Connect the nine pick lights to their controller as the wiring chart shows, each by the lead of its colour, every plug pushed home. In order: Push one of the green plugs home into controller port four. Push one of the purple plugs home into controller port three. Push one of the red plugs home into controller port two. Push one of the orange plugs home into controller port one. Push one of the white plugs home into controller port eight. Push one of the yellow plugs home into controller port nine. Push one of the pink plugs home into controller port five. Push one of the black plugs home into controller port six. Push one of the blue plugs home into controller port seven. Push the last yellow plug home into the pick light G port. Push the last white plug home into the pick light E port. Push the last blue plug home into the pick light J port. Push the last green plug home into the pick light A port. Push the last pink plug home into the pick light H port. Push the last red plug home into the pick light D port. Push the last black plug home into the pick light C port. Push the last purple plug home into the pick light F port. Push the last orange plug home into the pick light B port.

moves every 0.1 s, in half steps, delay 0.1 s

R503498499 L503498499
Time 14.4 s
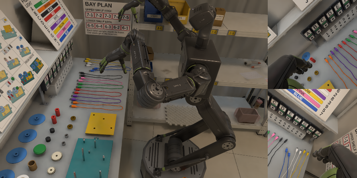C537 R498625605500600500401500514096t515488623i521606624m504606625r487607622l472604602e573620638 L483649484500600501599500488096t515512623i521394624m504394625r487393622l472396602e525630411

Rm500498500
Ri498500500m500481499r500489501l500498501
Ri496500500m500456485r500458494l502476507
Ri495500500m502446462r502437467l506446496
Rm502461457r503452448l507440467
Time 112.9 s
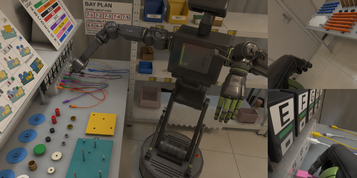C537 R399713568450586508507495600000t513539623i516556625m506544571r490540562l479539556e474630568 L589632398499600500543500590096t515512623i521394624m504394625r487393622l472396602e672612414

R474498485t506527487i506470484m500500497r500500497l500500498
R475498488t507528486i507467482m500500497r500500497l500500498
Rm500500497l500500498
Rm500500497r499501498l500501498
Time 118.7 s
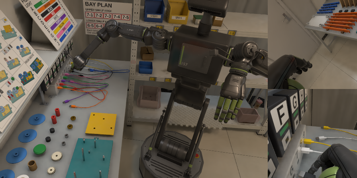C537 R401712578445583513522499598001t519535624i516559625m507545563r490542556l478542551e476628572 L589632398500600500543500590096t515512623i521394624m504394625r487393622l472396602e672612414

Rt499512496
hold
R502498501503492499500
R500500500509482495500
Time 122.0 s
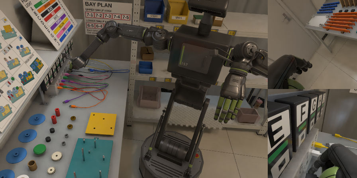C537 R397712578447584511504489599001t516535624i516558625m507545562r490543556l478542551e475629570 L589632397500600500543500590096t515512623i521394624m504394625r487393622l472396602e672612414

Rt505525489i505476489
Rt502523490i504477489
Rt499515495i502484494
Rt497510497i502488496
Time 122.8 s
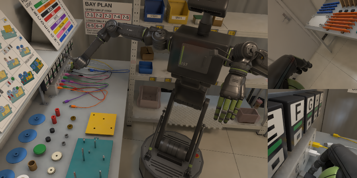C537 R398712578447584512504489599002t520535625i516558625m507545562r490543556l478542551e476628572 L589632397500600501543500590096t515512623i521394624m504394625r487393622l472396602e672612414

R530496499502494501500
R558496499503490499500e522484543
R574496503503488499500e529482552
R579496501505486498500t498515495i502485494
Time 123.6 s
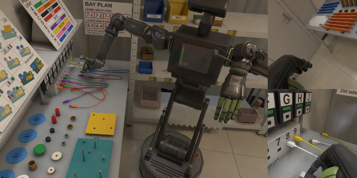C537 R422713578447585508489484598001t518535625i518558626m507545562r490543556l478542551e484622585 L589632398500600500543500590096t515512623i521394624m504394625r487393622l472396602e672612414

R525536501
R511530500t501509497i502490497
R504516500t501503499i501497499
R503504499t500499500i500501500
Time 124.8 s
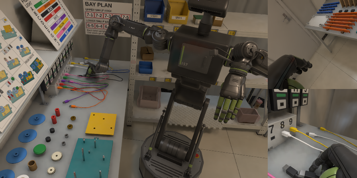C537 R427720578447585507487483598011t516528624i515566626m507544570r490541563l478540555e482623581 L589632398500600500543500590096t515512623i521394624m504394625r487393622l472396602e672612414

R510468497t499499500r500500502l500500502e518492524
R520464493t502502500m499500502r500500502
R524468494t502503500m499500502l500500502
R519476495m500500502r500499501
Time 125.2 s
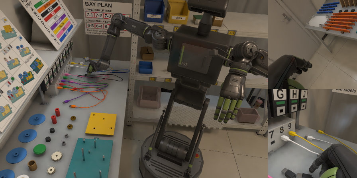C537 R429714577447585507487483598013t514527625i515565626m506543572r490541565l478540557e485621586 L589632398500600500543500590096t515512623i521394624m504394625r487393622l472396602e672612414

R510486495m500500502
Rl501500501
R502498501
hold
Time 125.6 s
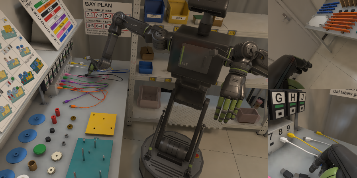C537 R431712576447585508487483598011t515528625i515565626m506543574r490540566l479540559e487620588 L589632398500600500543500590096t515512623i521394624m504394625r487393622l472396602e672612414

R503498503497498501500
R505508519486494508500l500499500
R507518533476490512500
R507526533474490511500
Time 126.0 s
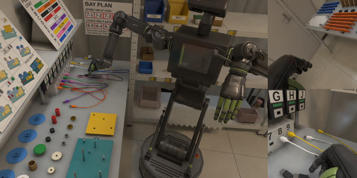C537 R431714579444583500485490598011t515528625i515565626m506543574r490540566l479539559e488619589 L589632397500600501543500590096t515512623i521394624m504394625r487393622l472396602e672612414

R506530524480494507500
R497526507e489506489
R488516497497500501500e480506479
R482506491
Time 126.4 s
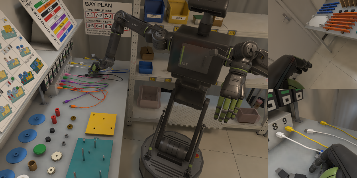C537 R431720582441580488481500598011t515528625i515565626m506543574r490540566l479539559e490618591 L589632398500600500543500590096t515512623i521394624m504394625r487393622l472396602e672612414

R481500493
R489500496
hold
hold
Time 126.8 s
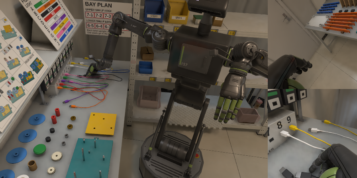C537 R427721580441580488481501598011t515528625i515565626m506543574r490540566l479539559e487619588 L589632398500600500543500590096t515512623i521394624m504394625r487393622l472396602e672613414

hold
R497498501
R493498502t500506500i500494500
R493500502
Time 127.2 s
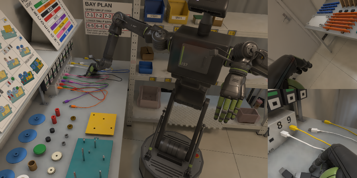C537 R427721581441580488481500598011t515529625i515565626m506543574r490540566l479539559e487620588 L589632398500600500543500590096t515512623i521394624m504394625r487393622l472396602e672613414

R496502500t500506500i500493500
Rt500505500i501494500
R500500500t500506498i501493498
Rt501516494i503484493m500500498r500500497l500501498
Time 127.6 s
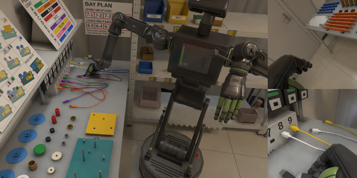C537 R426721581441580488481500598003t516533625i516559627m506543574r490540566l479539559e487620587 L589632398500600500543500590096t515512623i521394624m504394625r487393622l472396602e672613414

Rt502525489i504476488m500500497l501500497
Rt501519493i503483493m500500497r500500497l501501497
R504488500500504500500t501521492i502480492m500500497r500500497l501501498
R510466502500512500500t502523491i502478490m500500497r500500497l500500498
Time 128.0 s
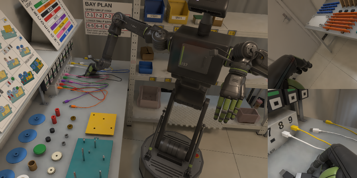C537 R425721581441580488481501598001t516535624i517558625m506543571r490540563l479540556e486620587 L589632398500600500543500590096t515512623i521394624m504394625r487393622l472396602e672613414

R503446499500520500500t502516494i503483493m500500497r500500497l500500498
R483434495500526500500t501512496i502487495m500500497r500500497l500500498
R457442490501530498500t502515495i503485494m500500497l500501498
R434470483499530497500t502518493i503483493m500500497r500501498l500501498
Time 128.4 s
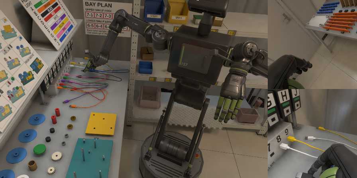C537 R423709581440580498498501600002t515534624i516558625m506544567r490540559l479540553e489617590 L589631398500600500543500590096t515512623i521394624m504394625r487393622l472396602e672613414

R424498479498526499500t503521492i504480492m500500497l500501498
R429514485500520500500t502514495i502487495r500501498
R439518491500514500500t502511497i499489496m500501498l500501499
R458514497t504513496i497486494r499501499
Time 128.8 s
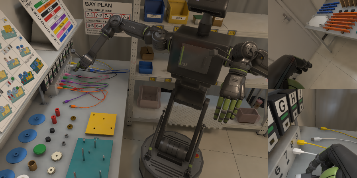C537 R407710578442581508516501599001t514535624i519558626m506544564r491541557l478541551e481623581 L589632398500600500543500590096t515512623i521394624m504394625r487393622l472396602e672613414

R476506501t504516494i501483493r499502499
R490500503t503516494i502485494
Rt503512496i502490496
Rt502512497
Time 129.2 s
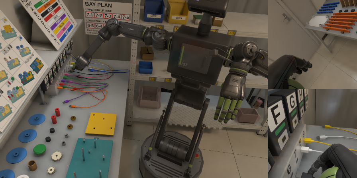C537 R402712577442581509518502598002t516534624i516558625m506545563r490543556l478542551e478627575 L589632398500600500543500590096t515512623i521394624m504394625r487393622l472396602e672613414

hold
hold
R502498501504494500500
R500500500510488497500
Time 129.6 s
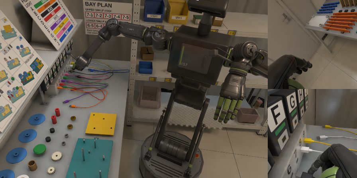C537 R402712577442581509517501599002t516534624i516558625m506545563r490543556l478542551e477627575 L589632398500600500543500590096t515512623i521394624m504394625r487393622l472396602e672613414

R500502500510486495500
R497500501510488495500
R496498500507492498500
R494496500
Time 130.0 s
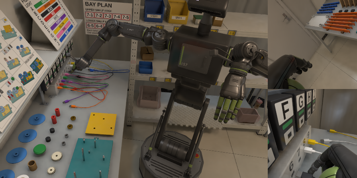C537 R401713578444582510508493599002t516534624i516558625m506545563r490543556l478542551e477627574 L589632398500600500543500590096t515512623i521394624m504394625r487393622l472396602e672613414

hold
hold
hold
R501498503496500500500
R497498501494498500500
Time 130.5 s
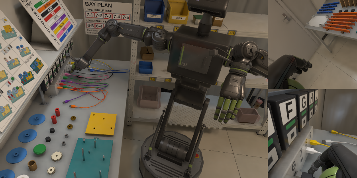C537 R400713577443582510507492599002t516534624i516558625m506545563r490543556l478542551e477627573 L589632398500600500543500590096t515512623i521394624m504394625r487393622l472396602e672613414

R495496502
R493496502
R491496501
R489496500
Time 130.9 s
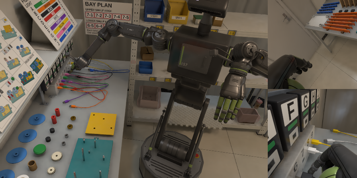C537 R399713578443582507506495600002t516534624i516558625m506545563r490543556l478542551e477627573 L589632398500600500543500590096t515512623i521394624m504394625r487393622l472396602e672613414

Rt503514495i502486495
R496498500t504517494i503484494
Rt504519493i503481493
Rt504521491i503478491
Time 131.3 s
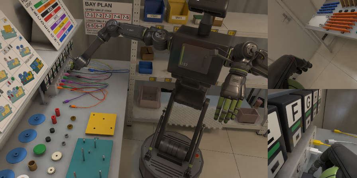C537 R397713578444582508506495600001t515535624i516559625m506545563r490543556l478542551e476628572 L589632398500600500543500590096t515512623i521394624m504394625r487393622l472396602e672613414

R498498499t505527488i505473487
R492498499t505529486i503469483
R486498499t503522491i498473487
R492498499t503508498i503489497
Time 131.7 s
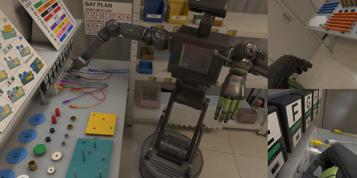C537 R397713578444582508506495600000t514537623i517559625m506545563r490543556l478542551e476628572 L589632398500600500543500590096t515512623i521394624m504394625r487393622l472396602e672613414

R498498499t504499500i506500500
R500500500t503497500i504502500
R504500501i502502500
R515500500500504500500i501501500
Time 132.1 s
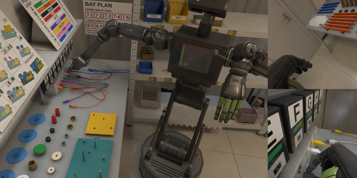C537 R397713578443582507506495600003t515535624i522561626m506545563r490543556l478542551e476628572 L589632398500600500543500590096t515512623i521394624m504394625r487393622l472396602e672613414

R526502499500510500500i500501500m500499502r500499502l500499501
R520500499
Rl500500501
hold
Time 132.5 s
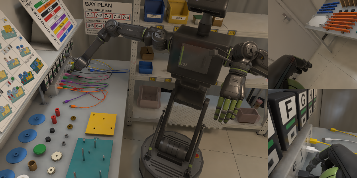C537 R400714577444582510510495599004t516534623i522563626m506544564r490542557l478541552e476628572 L589632397500600500543500590096t515512623i521394624m504394625r487393622l472396602e672613414

hold
hold
R506496502t500499501i498500500m500500502r500500502l501499502
R507496505t499502501i494495500m500500510r500499508l501497508
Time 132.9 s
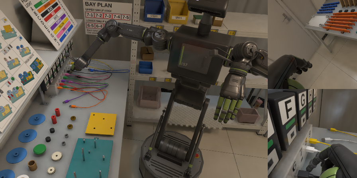C537 R399714578444582510510495599004t516534623i522563626m506544564r490542558l478542552e476628572 L589632398500600500543500590096t515512623i521394624m504394625r487393622l472396602e672613414

Rl501498507
Rt499504500i497493499r500499505
Rt500501500i499496499
Rt501511497i502488496m500500499r500500499l500500499
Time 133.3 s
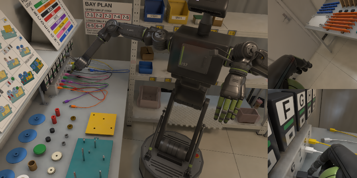C537 R400714578444582510510495599002t515534625i516558626m506544574r490540566l479539559e476628573 L589632398500600500543500590096t515512623i521394624m504394625r487393622l472396602e672613414

Rt502518493i503482493m500500497r500500497l501500497
R500498500t502520492i503481492
R491498494t503520492i504480492m500500497r500500497l501501497
R481498488t504521492i504478490m500500497r500500497
R474496485t505523490i505474487m500500497l500500498
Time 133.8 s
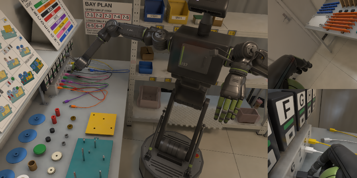C537 R400714578444582510511495599000t513539623i516556625m506544571r490540563l479539556e476628572 L589632398500600500543500590096t515512623i521394624m504394625r487393622l472396602e672613414

R472498485t506526488i506470485m500500497r500500497l500500498
R475500488t506528486i507467482m500500497l500500498
R478500489497498503500m500500497r500501497l500501498
Rt506528486m500500497l500501498
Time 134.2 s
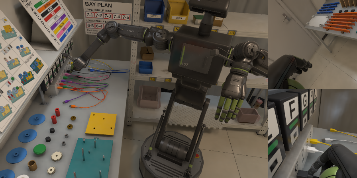C537 R398713577445583511512494599000t513541623i516557626m506544567r490540559l479540554e475630570 L590631398499600500543500590096t515512623i521394624m504394625r487393622l472396602e672613414

Ri507466482m500500497r500501498
R480500492
R486498497t505519492i505475488m500500501r500500501l500500501
R495498502t503502499i501493496m500500504r500500504l501498503
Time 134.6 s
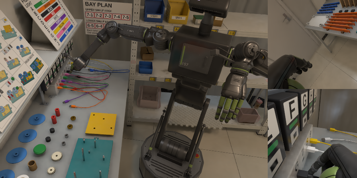C537 R398713577445583511512495599000t513541623i516557626m507544564r490541557l478541552e475629570 L590631398499600500543500590096t515512623i521394624m504394625r487393622l472396602e672613414

R499498504t502489501i499506499m500499509r500499508l500499504
R499496502t502488501i499508500l500499503
R504492500t502488502i499509501m500501504l500500502
R513488499t501494501i499505500m500500502r500500502l500500502
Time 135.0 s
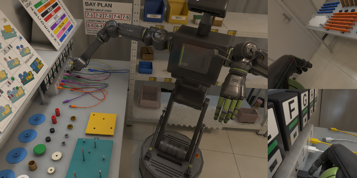C537 R398713577444582510511496599005t514533624i515562625m507543572r490540564l478540556e476628571 L589632398500600500543500590096t515512623i521394624m504394625r487393622l472396602e672613414

R522474500t500499500i500501500
R527464502t500501500i500499500l500500502
R536460506500498500500e526480544
R547464512498496499500t500501500e535478552
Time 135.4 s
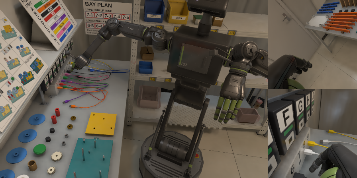C537 R402709577444582509511496599012t515528624i515566625m507543574r490540566l478539558e478625576 L589632397500600501543500590096t515512623i521394624m504394625r487393622l472396602e672613414

R566480530498496499500l501500501e544474558
R583496545498496499500
R590504550496494499500
R587508551496494500500
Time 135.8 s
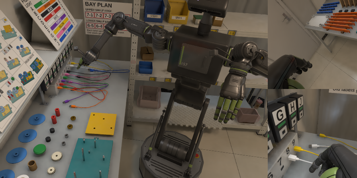C537 R416705583444583507508497600011t515528624i515565625m507543574r490540566l479539559e488619589 L589632398500600501543500590096t515512623i521394624m504394625r487393622l472396602e672613414

R584516548498496499500
R574524542498496499500e533486526
R553530529e522498520
R536530518498498499500
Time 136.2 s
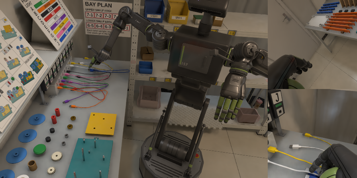C537 R433709593444583503504499600011t515528624i515565625m507543574r490540566l479539559e497613596 L589632398500600500543500590096t515512623i521394624m504394625r487393622l472396602e672612414

R518518509
R506504502
hold
hold
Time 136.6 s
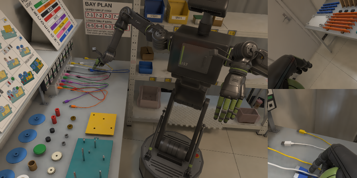C537 R438713596444583502503500600011t515528624i515565625m507543574r490540566l479539559e498614597 L589632398500600500543500590096t515512623i521394624m504394625r487393622l472396602e672612414

R480502492500498500500t500496500i500504500
R459506484499498502500
R448510480499498502500
R450512480499498502500
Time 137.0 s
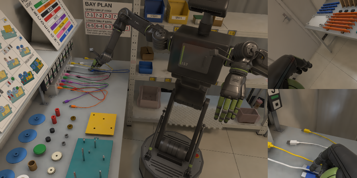C537 R432714594443582501502500600016t515525624i515569625m507543574r490540566l479539559e495616595 L589632398500600500543500590096t515512623i521394624m504394625r487393622l472396602e672612414

R463518484499498502500
R480522492
R494520504
R504516512
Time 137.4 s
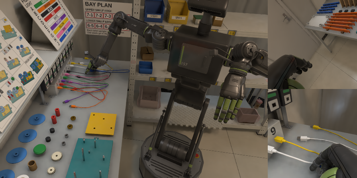C537 R424719591443582500500500600017t515524624i515569625m507543574r490540566l479539559e489620590 L589632398500600500543500590096t515512623i521394624m504394625r487393622l472396602e672612414

R510506519e494498493
R513500522e499490497
R515498523
R515498521
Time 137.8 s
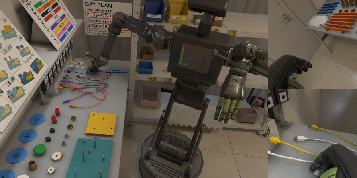C537 R426721595443582500500500600017t516524625i515569625m507543574r490540566l479539559e487619588 L589632398500600500543500590096t515512623i521394624m504394625r487393622l472396602e672612414

R517498522
R519498518
R522498511i499502500
R523498502
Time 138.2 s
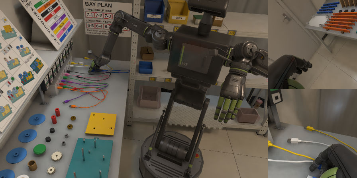C537 R429721599443582500500500600017t515524624i515568625m507543574r490540566l479539559e489618590 L589632398500600500543500590096t515512623i521394624m504394625r487393622l472396602e672612414

R524498494
R521500489
R514500492e491496490
R506502496e488496487
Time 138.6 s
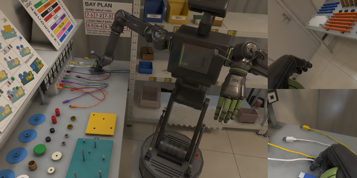C537 R434721598443582500500500600017t515524624i515570625m507543574r490540566l479539559e490617591 L589632398500600500543500590096t515512623i521394624m504394625r487393622l472396602e672612414

Re491500490
hold
hold
hold
Rt500505500i500496500
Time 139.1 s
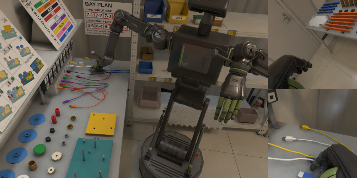C537 R434721598443582500500500600017t516525624i515570625m507543574r490540566l479539559e489616589 L589632398500600500543500590096t515512623i521394624m504394625r487393622l472396602e672612414

hold
Rt499505500i500495500
Rt499504500i500495500
Rt499504500i500495500
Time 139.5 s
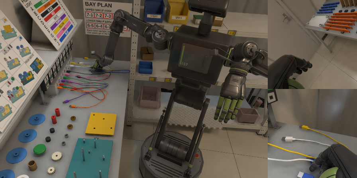C537 R434721598443582500501500600011t516529625i515567626m507543574r490540566l479539559e489616589 L589632398500600500543500590096t515512623i521394624m504394625r487393622l472396602e672612414

Rt499504500i500494500
Rt499505500i500494500
Rt499505500i500493500
Rt499505500i500493500
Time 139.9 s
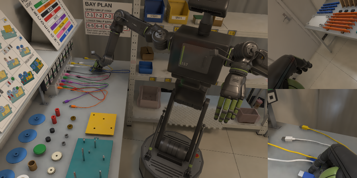C537 R434721598443582500500500600004t516534625i516562626m507543574r490540566l479539559e489616589 L589632398500600500543500590096t515512623i521394624m504394625r487393622l472396602e672612414

Rt499502499i500496499
Rt500512496i502487495m500500499r500500499l500500499
Rt502522491i504478490m500500497r500500497l500500497
Rt503528487i505473487
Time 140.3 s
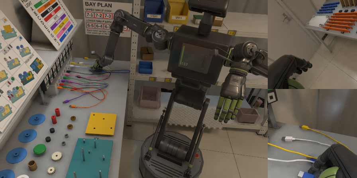C537 R434721598443582500500500600001t516535625i516559626m507543573r490540565l479539559e489616589 L589632398500600500543500590096t515512623i521394624m504394625r487393622l472396602e672612414

Rt502527488i505474488m500500497r500500497l501500497
Rm500500497r500500497
Rt502526489m500500497r500500497l500501498
Rm500500497r500500497l500500498
